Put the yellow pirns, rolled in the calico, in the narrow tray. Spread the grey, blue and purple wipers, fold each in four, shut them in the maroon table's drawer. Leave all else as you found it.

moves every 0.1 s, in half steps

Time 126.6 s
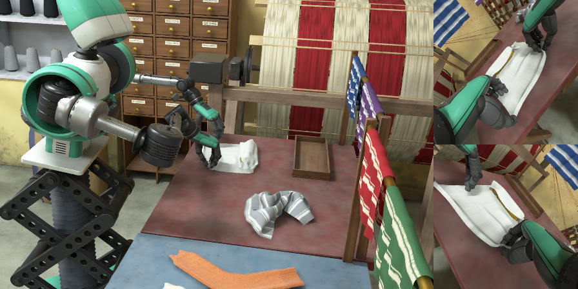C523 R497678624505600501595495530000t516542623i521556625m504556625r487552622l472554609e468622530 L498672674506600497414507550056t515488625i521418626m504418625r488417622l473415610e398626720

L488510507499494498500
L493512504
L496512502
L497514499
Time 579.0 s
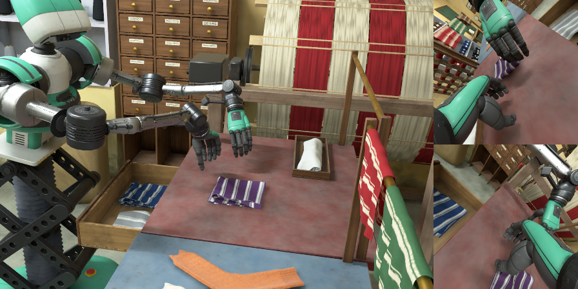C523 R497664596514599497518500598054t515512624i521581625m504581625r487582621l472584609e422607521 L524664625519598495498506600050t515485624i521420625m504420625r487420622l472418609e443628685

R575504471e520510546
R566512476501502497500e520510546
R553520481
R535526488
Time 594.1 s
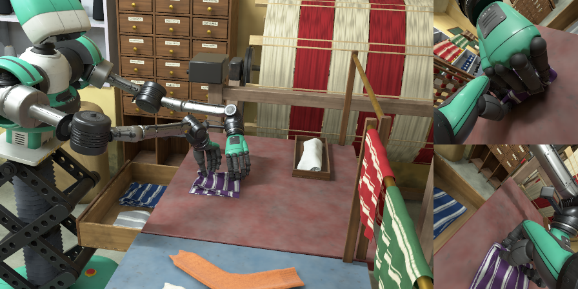C523 R496676602515599497519500598001t513533625i521549625m503551625r487548622l472549609e424613526 L521676596516596478508521597004t516460622i521442624m504440624r487445622l472443609e444632666

R500492500 L500492500
R500484500 L500482500
R499478498 L499472498t500495498i500505499m500502500
R497474499 L499466498t500499500i500502500m501500500
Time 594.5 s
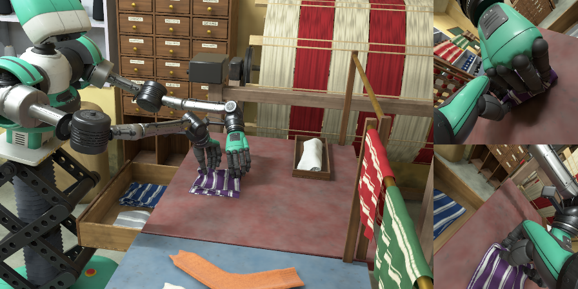C523 R496672601515599497519500598001t513533625i521549625m503551625r487548622l472549609e424612525 L522672596516596478508521598003t516459622i521442625m504441625r487445622l472443609e445631667

R496472497e501480493 L495462496503500501500t499501500
R494470497 L494462494
R493470495 L494464494504500500500t500499500m500501500
R493468495 L494466497
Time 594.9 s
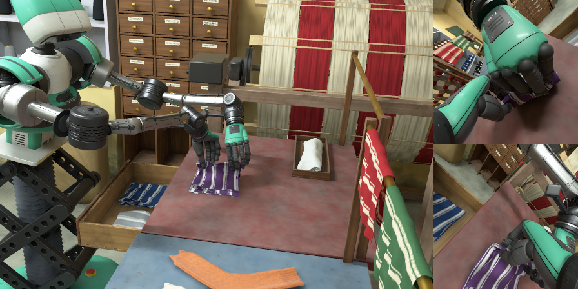C523 R495666601515599497519500598001t513533625i521549625m503551625r487548622l472549609e423608523 L521664595516597481508518598004t516461623i521443625m505440624r487445622l472443609e445630668

R492468498 L492466498504500500500
R493468499 L492468498l500501500e506486511
R491466500 L492466498504502500500r500501499
R489466501 L490466498i500502500
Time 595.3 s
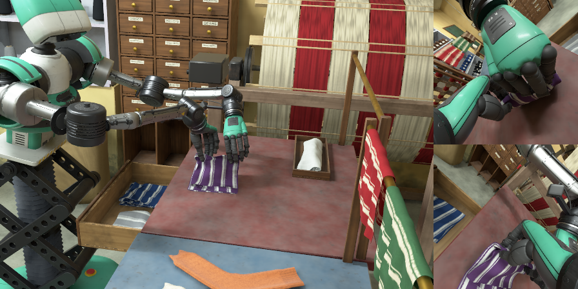C523 R493660600515599497519500598001t513533625i521549625m503551625r487548622l472549609e423605521 L519658595516597483509516598004t516461623i521443625m504441625r487446622l472444609e446627670

R487466500 L488468499504502498500
R487468500 L487468500504502498500
R486468503 L486466499504502500500t500497499m500501500
R486468503 L484466500503502501500
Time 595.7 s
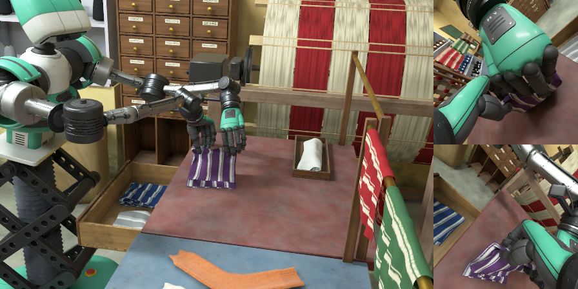C523 R490653601515599497519500598001t513533625i521549625m503551625r487548622l472549609e422603519 L516651595517598485510513599004t516461623i521443625m504441625r487446621l472444609e447625671

R485468501e495478491 L484470500503502501500i499502499
R483472502 L483474502504502500500r500501500
R481474503 L481474503504502498500l500501500
R480478504 L481476503504502498500
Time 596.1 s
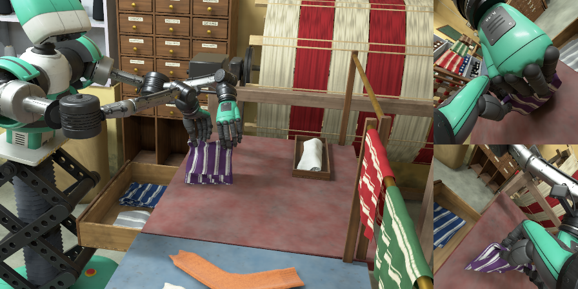C523 R487648601515599497519500598001t513534625i521549625m503551625r487548622l472549609e421599517 L513646595517598487511511599004t516461623i521443625m504441625r487447621l472444609e447624673

R480478504 L480480504
R478480505 L477480503504502500500
R476482506500498500500 L476482506
R474482507 L475482504503504501500
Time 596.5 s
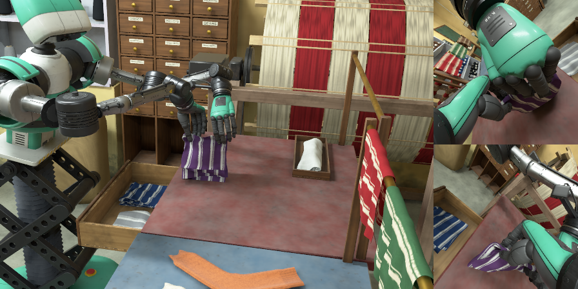C523 R483644602516599497518500598001t513534625i521549625m503551625r487548622l472549609e420597516 L508642596517598489512509599004t516461623i521443625m504441625r487447621l472445609e447624676

R472482508 L472484508503504501500
R469484510 L470484507
R469486510501498502500 L468486508504502498500
R469488510 L471488509
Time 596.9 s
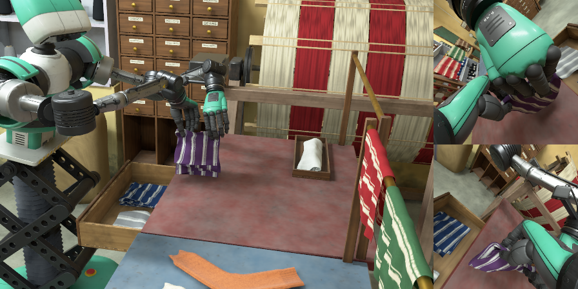C523 R477641604515599498517500598001t513534625i521549625m503551625r487548622l472549609e418595514 L502639598518598491514506599004t516461623i521443625m504441625r487447621l472445609e446625680

R472490508e494486494 L474490507
R476494506 L478492505
R482496505 L484494504503502501500
R488498504 L490496503
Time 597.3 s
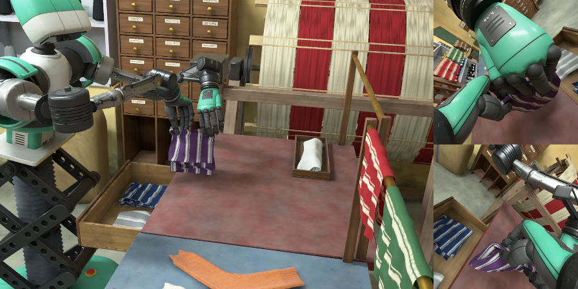C523 R472640605515599498517500598001t513534625i521549625m503551625r487548622l472549609e417593512 L498638599518598492515505599004t516461623i521443625m504441625r487447621l472445609e445625683

hold
L498500501
hold
hold
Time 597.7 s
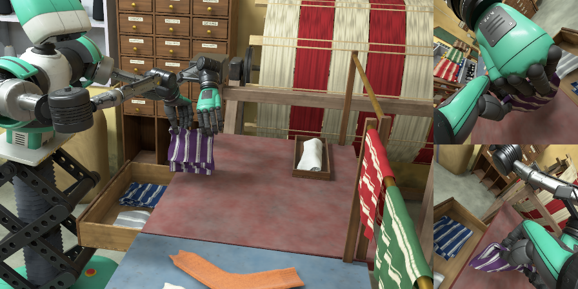C523 R472640605515599498517500598001t513534625i521549625m503551625r487548622l472549609e417593512 L498638599518598492515505599004t516461623i521443625m504441625r487447621l472445609e445625683

hold
hold
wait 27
R496500500 L496500502
R492500502500498500500 L490500503
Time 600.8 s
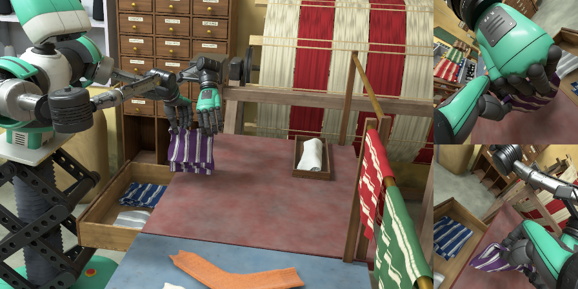C523 R472640605515599498517500599001t513534625i521549625m503551625r487548622l472549609e417593512 L497638599518598492516505599004t516461623i521443625m504441625r487447621l472445609e445625683

R484498504 L483498507
R477498508 L477498508502500499500
R467498511 L469498510502502499500
R461500512499498503500 L462500509502502499500
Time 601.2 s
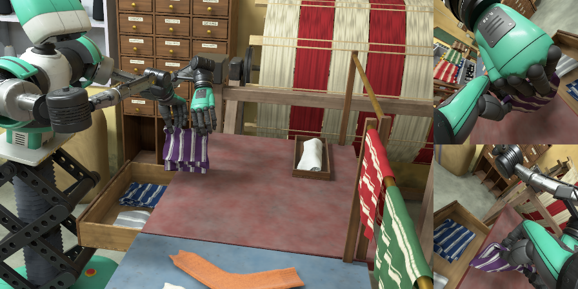C523 R466640607515599498516500599001t513534625i521549625m503551625r487548622l472549609e416593511 L492638601518598493516504599004t516461623i521443625m504441625r487447621l472445609e444626686

R458502511 L458500511502502499500
R456502512 L457500509502502499500i500503499e487502527
R457502509 L457502509502502499500t500495499i500504499m500502500
R457500509 L456502510503502501500t500494498m500502499
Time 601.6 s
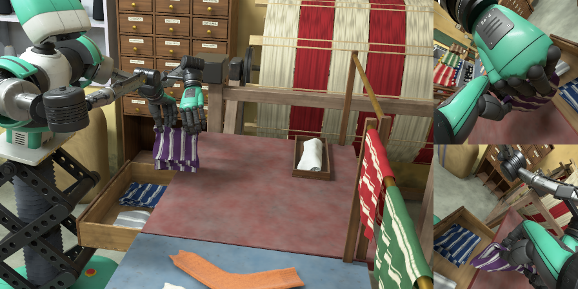C523 R458640609514599498516500599001t513534625i521549625m503551625r487548622l472549609e415592510 L484638603520598494517503598003t516460623i521443625m504441625r487447621l472445609e441627691

R456502507 L456502510503504501500t500492497i500505498
R457502509e493492490 L456502507t500491497i500506498m500503499
R453504509e494492492 L454504507502502499500t500492497
R450506509500498500500t503519494e493490495 L451504506502502499500t500497499i500503499m500501500
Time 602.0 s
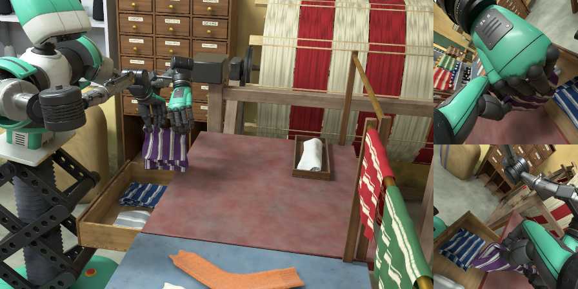C523 R449641611514599498516500599001t513534625i521549625m503551625r487548622l472549609e414591508 L475639605520598495519501598003t516460623i521443625m504442625r487447621l472445609e438629696

R446506506 L447504508
R446506504 L446506506500504500500t500496499m500501499
R446512504 L446512504t499497499
R452512503 L451512501
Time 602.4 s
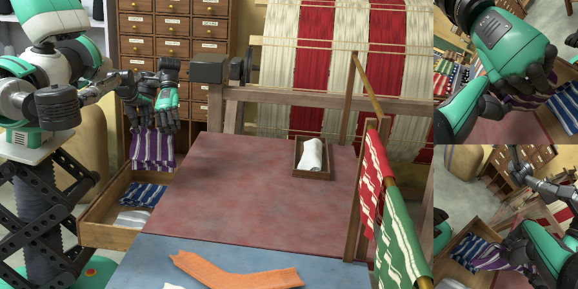C523 R438643612514599498515500599001t513534625i521549625m503551625r487548622l472549609e412590507 L464641606520598495521501598003t516461623i521443625m504441625r487447621l472445609e435630700

R457512500 L457512500503502501500m500501500
R463514499 L465512498
R473516496 L473516496
R483518493 L482518492
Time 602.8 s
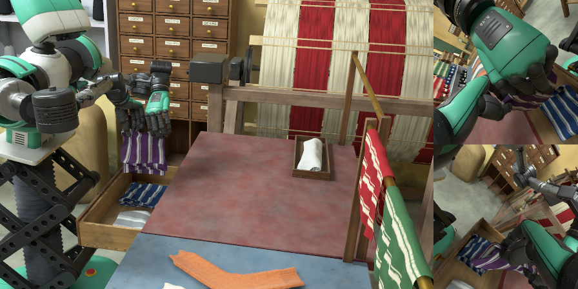C523 R431646611514599498515500599001t513534625i521549625m503551625r487548622l472549609e410591505 L457644605520598496522500598004t516461623i521443625m504441625r487447621l472445609e433632702

R489522488 L487522489
R492528484 L492528484
R491536480e485512485 L492536481
R492540477 L493538479
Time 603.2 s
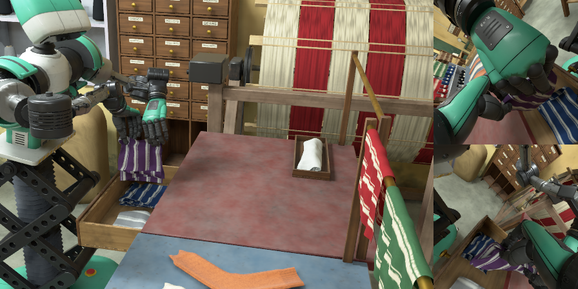C523 R430652608514599498515500599001t513534625i521549625m503551625r487548622l472549609e408594503 L455650602520598496522500598004t516461623i521443625m504441625r487447621l472445609e432635701

R494542476 L492542477
R494542476 L493542474
R494542476 L494542476
R495538478 L495538478
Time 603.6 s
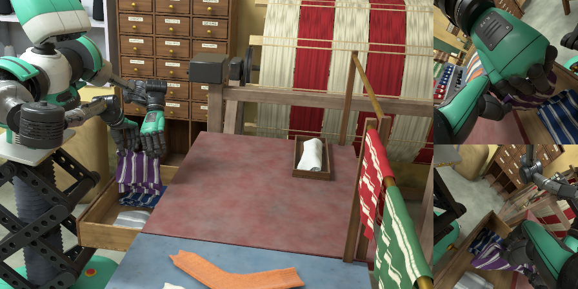C523 R428661603514599498515500599001t513534625i521549625m503551625r487548622l472549609e404598499 L454659597520598496522500598004t516461623i521443625m504441625r487447621l472445609e431639698

R497524486 L495524487
R497510495
hold
hold
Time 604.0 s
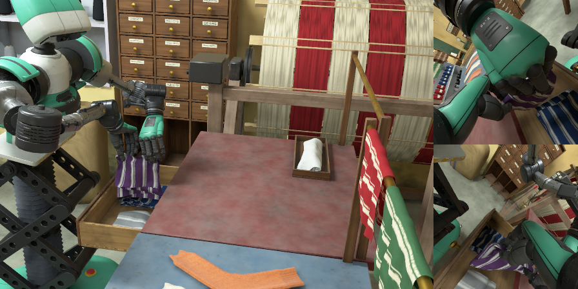C523 R428663602514599498515500599001t513534625i521549625m503551625r487548622l472549609e402600497 L454661596520598496522500598004t516461623i521443625m504441625r487447621l472445609e431640697

L500500500
hold
hold
R499510494 L498510492
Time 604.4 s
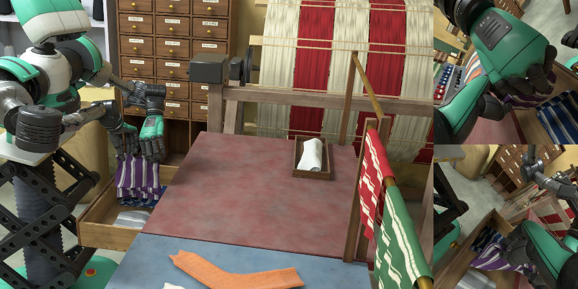C523 R428663602514599498515500599001t513534625i521549625m503551625r487548622l472549609e402600497 L454661596520598496522500598004t516461623i521443625m504441625r487447621l472445609e431640697

R498526483 L496524484
R497538477 L495536478
R495540478 L495538478
R498538488 L498540488
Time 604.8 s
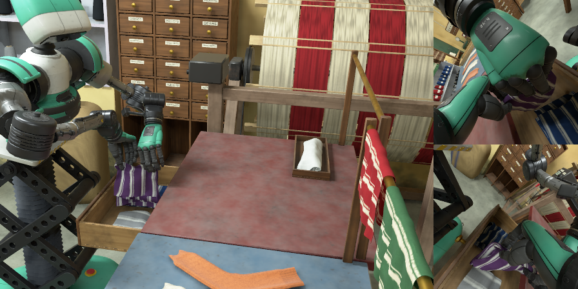C523 R427670598514599498515500599001t513534625i521549625m503551625r487548622l472549609e399603495 L453668592520598496522500598004t516461623i521443625m504441625r487447621l472445609e430643695

R500538500e505514504 L500538500
R502534517e520516516 L502534517
R503528528e530516522 L503528528
R505520536 L506520537
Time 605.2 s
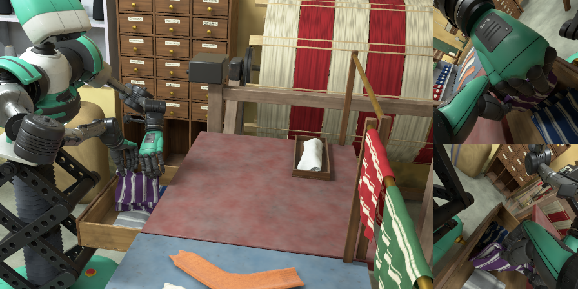C523 R428677601514599498515500599001t513534625i521549625m503551625r487548622l472549609e402606498 L454675595520598496522500598004t516461623i521443625m504441625r487447621l472445609e427644698

R507516539 L506518542
R508516541 L508516541
R507518539 L507518539
R506520537 L506520537
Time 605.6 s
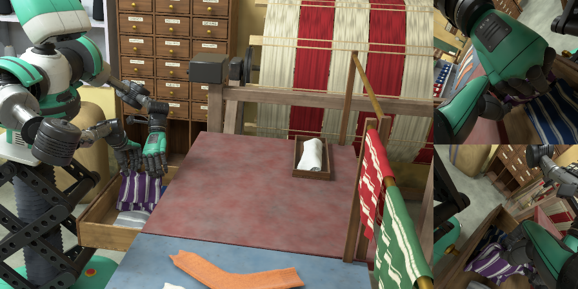C523 R430680609513599498515500599001t513534625i521549625m503551625r487548622l472549609e409611504 L456678603520598496522500598004t516461623i521443625m504441625r487447621l472445609e423643705

R506520537 L506522537
R506524537 L506524537
R506524537 L506524537
R505524536 L505526536
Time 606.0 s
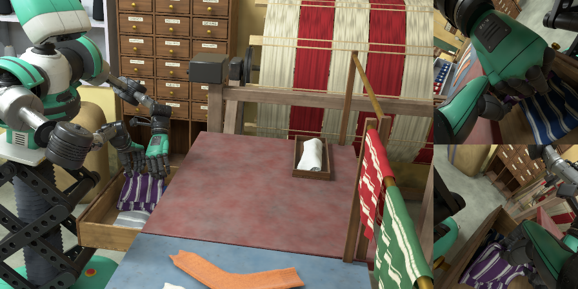C523 R431685617513599498515500599001t513534625i521549625m503551625r487548622l472549609e414616511 L457683611520598495522500598004t516461623i521443625m504441625r487447621l472445609e419641711

R507524535 L505524536
R506526533 L505526536
R506528533 L506528533
R505530531 L505530531
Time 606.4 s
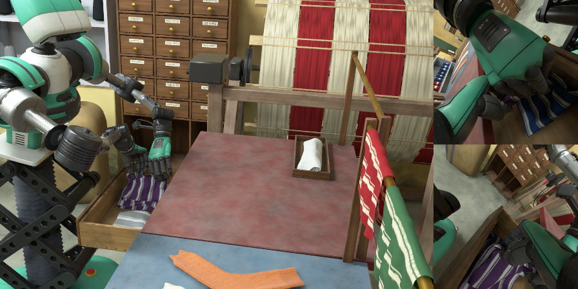C523 R432691624514599498515500599001t513534625i521549625m503551625r487548622l472549609e418621518 L458689618520598496522500598004t516461623i521443625m504441625r487447621l472445609e415639715

R505530531e513518534 L505530531
R504530529 L504530529
R503530528 L503530528
R503528523 L503528523
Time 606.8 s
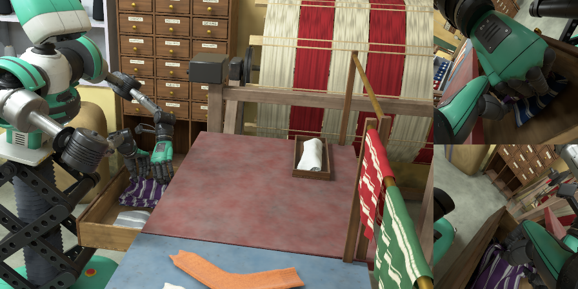C523 R433697630513599498515500599001t513534625i521549625m503551625r487548622l472549609e420625525 L459695624520598496522500598004t516461623i521443625m504441625r487447621l472445609e413638718

R503524519 L503526519
R502518512 L502518512
R501512506 L499512507
R501506502 L500506504
